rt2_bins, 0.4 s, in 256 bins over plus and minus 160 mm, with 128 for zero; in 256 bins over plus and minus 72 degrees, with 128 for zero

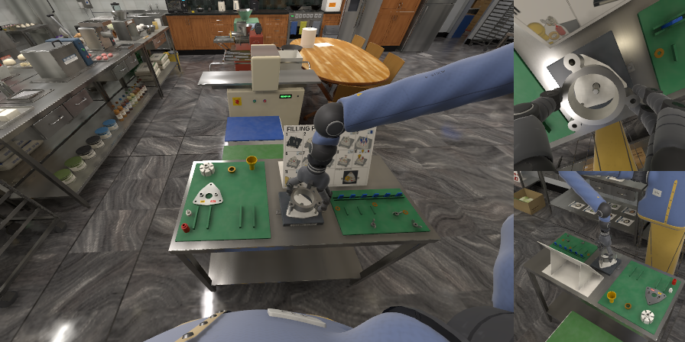R 555 -219 100, 0 0 -100, -49 -87 0, 113, tips 0 -69 177, 15 67 178, -15 65 178. Base. Camera 137 -9 722, 68 -2 -73, -3 -100 0

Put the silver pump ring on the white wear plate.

0 128 128 114 128 128 128 91 128 128 128 128 128 128 128 128 128 128 128 128
